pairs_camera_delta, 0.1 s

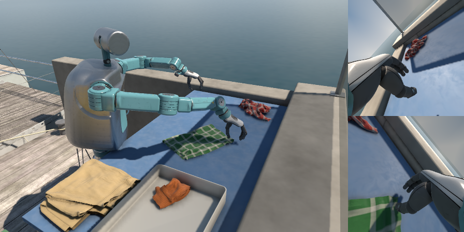R 327 110 1327, 3 89 46, 98 6 -18, 46, tips 15 16 124, 21 78 126, 4 77 125. L 153 -196 1723, 23 87 44, -97 20 10, 48, tips 15 -16 124, 21 -79 125, 4 -78 125. Base. Camera 752, -3 -89 -46

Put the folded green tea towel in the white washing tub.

R: position x=+0 y=-10 z=-5 rotation rx=+0.1 ry=-0.3 rz=-0.1 grip=+1 thumb thumb_x=+0 thumb_y=+0 thumb_z=+0 index index_x=+0 index_y=+0 index_z=+0 middle middle_x=+0 middle_y=+0 middle_z=+0 | L: grip=+1 thumb thumb_x=+0 thumb_y=+1 thumb_z=+0 index index_x=+0 index_y=+0 index_z=+0 middle middle_x=+0 middle_y=+0 middle_z=+0 | base forward=+0 left=+0 turn_left=+0.0
